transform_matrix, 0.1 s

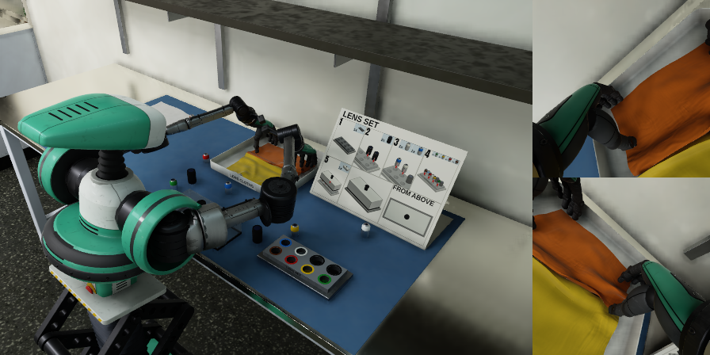R 711 -81 23, -1 4 -100, 99 12 0, 56, tips 15 18 128, 21 83 127, 4 95 126, -13 96 121, -27 96 106. L 762 119 20, 0 -5 -100, -99 12 -1, 75, tips 15 -2 124, 21 -92 125, 4 -92 125, -13 -93 122, -28 -94 107. Base. Camera -394 -919 906, 62 56 -55, 67 -75 0
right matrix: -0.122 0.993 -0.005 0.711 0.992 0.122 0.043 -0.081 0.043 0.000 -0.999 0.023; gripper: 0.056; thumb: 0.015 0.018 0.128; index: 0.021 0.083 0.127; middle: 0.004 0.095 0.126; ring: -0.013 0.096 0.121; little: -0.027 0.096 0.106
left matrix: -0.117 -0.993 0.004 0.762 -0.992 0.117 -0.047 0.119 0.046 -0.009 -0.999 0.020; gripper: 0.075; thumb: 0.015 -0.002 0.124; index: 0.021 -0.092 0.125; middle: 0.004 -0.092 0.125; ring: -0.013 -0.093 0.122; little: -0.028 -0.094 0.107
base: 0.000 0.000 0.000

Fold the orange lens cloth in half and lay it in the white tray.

right matrix: -0.123 0.992 -0.002 0.713 0.992 0.123 0.043 -0.080 0.043 0.004 -0.999 0.018; gripper: 0.091; thumb: 0.015 -0.011 0.123; index: 0.021 0.099 0.125; middle: 0.004 0.099 0.125; ring: -0.013 0.100 0.121; little: -0.027 0.099 0.104
left matrix: -0.116 -0.993 0.007 0.764 -0.992 0.116 -0.047 0.119 0.046 -0.012 -0.999 0.016; gripper: 0.076; thumb: 0.016 -0.002 0.125; index: 0.021 -0.091 0.125; ring: -0.013 -0.092 0.122; little: -0.027 -0.094 0.108
